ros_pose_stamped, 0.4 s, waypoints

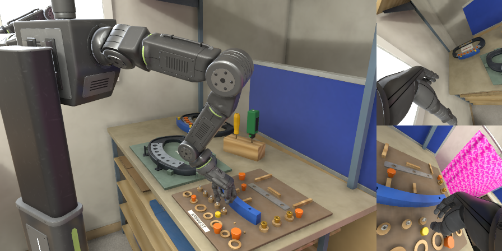R 203 -455 72, 0 1 -100, 28 -96 0, 16, tips 13 25 105, 20 54 105, 6 53 105, -8 34 55, -18 33 50. L 382 400 489, 1 0 -100, -100 0 -1, 81, tips 13 10 103, 18 -89 104, 3 -90 105, -11 -90 102, -24 -88 86. Base. Camera -530 -805 609, 79 52 -33, 54 -84 -2
right_pose: {position: {x: 0.2027, y: -0.4548, z: 0.0723}, orientation: {x: -0.990, y: -0.141, z: -0.003, w: 0.003}}
right_gripper: {position: 0.0160}
right_thumb: {thumb_x: 0.0127, thumb_y: 0.0249, thumb_z: 0.1048}
right_index: {index_x: 0.0197, index_y: 0.0536, index_z: 0.1050}
right_middle: {middle_x: 0.0055, middle_y: 0.0534, middle_z: 0.1050}
right_ring: {ring_x: -0.0081, ring_y: 0.0338, ring_z: 0.0550}
right_little: {little_x: -0.0182, little_y: 0.0331, little_z: 0.0502}
left_pose: {position: {x: 0.3819, y: 0.3999, z: 0.4895}, orientation: {x: -0.707, y: 0.707, z: -0.003, w: 0.001}}
left_gripper: {position: 0.0806}
left_thumb: {thumb_x: 0.0127, thumb_y: 0.0104, thumb_z: 0.1033}
left_index: {index_x: 0.0177, index_y: -0.0891, index_z: 0.1042}
left_middle: {middle_x: 0.0033, middle_y: -0.0896, middle_z: 0.1052}
left_ring: {ring_x: -0.0105, ring_y: -0.0901, ring_z: 0.1021}
left_little: {little_x: -0.0236, little_y: -0.0879, little_z: 0.0857}
base: {forward: 0.0000, left: 0.0000, turn_left: 0.000}

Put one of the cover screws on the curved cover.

right_pose: {position: {x: 0.2133, y: -0.4516, z: 0.0335}, orientation: {x: -0.991, y: -0.130, z: 0.000, w: 0.002}}
right_thumb: {thumb_x: 0.0126, thumb_y: 0.0250, thumb_z: 0.1048}
right_index: {index_x: 0.0197, index_y: 0.0531, index_z: 0.1055}
right_middle: {middle_x: 0.0055, middle_y: 0.0532, middle_z: 0.1052}
right_little: {little_x: -0.0181, little_y: 0.0332, little_z: 0.0502}
left_pose: {position: {x: 0.3828, y: 0.4002, z: 0.4892}, orientation: {x: -0.707, y: 0.707, z: -0.003, w: 0.001}}
base: {forward: -0.0001, left: -0.0001, turn_left: 0.000}
